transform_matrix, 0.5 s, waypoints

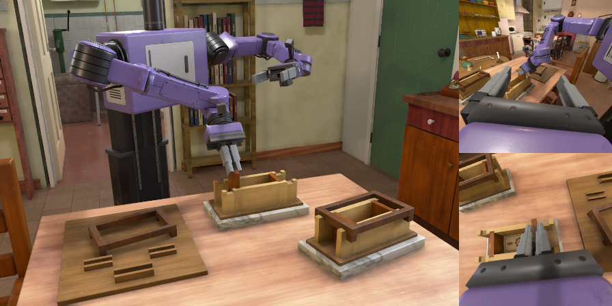R 537 -154 932, 63 -33 -71, -46 -89 0, 10. L 408 157 1112, 12 -99 -7, -98 -11 -16, 94. Base. Camera 1216 -881 1311, -65 69 -32, 73 68 -3
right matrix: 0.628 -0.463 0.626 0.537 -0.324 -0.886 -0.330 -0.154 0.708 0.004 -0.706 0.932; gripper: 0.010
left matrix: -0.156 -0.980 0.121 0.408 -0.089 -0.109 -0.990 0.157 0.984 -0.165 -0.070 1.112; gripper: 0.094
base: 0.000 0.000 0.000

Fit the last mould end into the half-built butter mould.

right matrix: 0.628 -0.463 0.625 0.537 -0.323 -0.886 -0.331 -0.154 0.708 0.006 -0.707 0.917; gripper: 0.000
base: 0.000 0.000 -0.001
